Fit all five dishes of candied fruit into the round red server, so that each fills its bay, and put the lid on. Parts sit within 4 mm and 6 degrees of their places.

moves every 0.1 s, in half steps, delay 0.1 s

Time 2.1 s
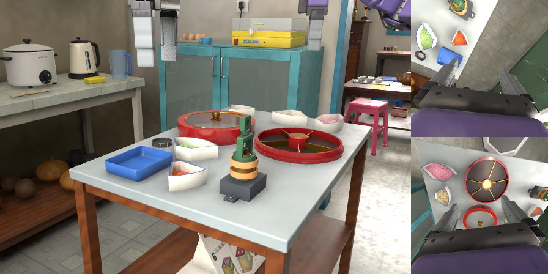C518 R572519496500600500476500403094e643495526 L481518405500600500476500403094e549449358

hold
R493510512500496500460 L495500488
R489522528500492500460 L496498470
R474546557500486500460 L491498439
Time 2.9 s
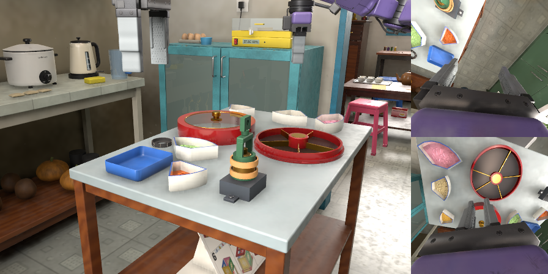C518 R564532511501600499489499401022e644497526 L478518389500600500476500403094e549446350

R435598638502464501500 L477500383
R434598640502464501500 L482500411
R433598641503464502500 L488500440
R433598641502464504500 L493500468
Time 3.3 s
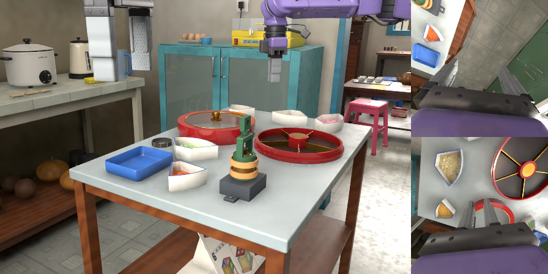C518 R552548534502600499510498400022e637490527 L474518370500600500476500403094e549444339

R434598640502466504500
R437594630502468504500
R442588617502470504500
R453568586502476504500
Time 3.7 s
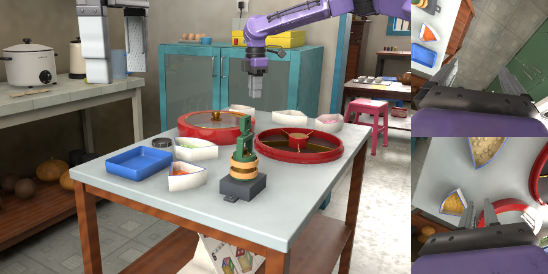C518 R542565557501600499529498404022e617484525 L473518367500600500475500403094e549444337

R467548557503484502500
R481524529
R492510514
R498502503
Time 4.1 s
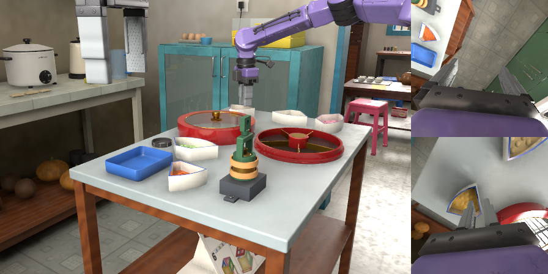C518 R536573567501600500538499407022e601491521 L473518368500600500476500403094e549444337

hold
hold
R500512500499498502500
R500522500
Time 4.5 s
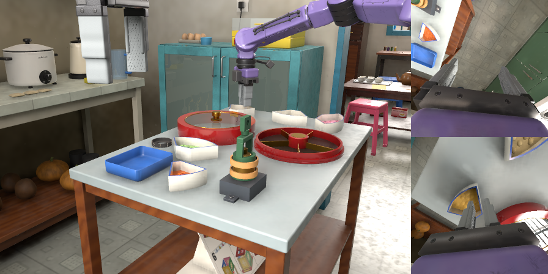C518 R536573567501600500538500407022e600491521 L473518367500600500476500403094e549444337

R500530500
R500532500
R500524500
R500516500500500500478
